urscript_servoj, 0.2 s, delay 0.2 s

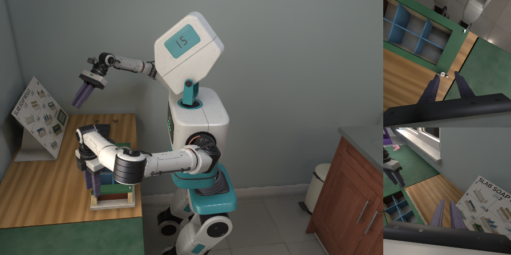R joints 92 71 -70 104 -74 62 -12, 552 -247 287, 54 54 -64, 71 -71 0, 18. L joints 111 33 -109 101 -75 79 -80, 456 136 110, 0 0 -100, -59 81 0, 48. Torso joints 325. Base. Camera 291 1126 1004, -17 -84 -52, -98 16 7
servoj([1.6122, 1.2337, -1.2228, 1.8066, -1.2964, 1.0841, -0.2010]) # right
rq_move(219) # right
servoj([1.9295, 0.5676, -1.9084, 1.7594, -1.3024, 1.3849, -1.3967]) # left
rq_move(160) # left
set_torso([0.325])
set_base([0.000, 0.000, 0.0000])

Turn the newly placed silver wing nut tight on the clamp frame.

servoj([1.6124, 1.2343, -1.2224, 1.8079, -1.2965, 1.0840, -0.2002]) # right
servoj([1.9532, 0.5581, -1.9082, 1.8673, -1.2938, 1.3636, -1.1243]) # left
rq_move(159) # left
set_base([0.000, 0.000, -0.0001])
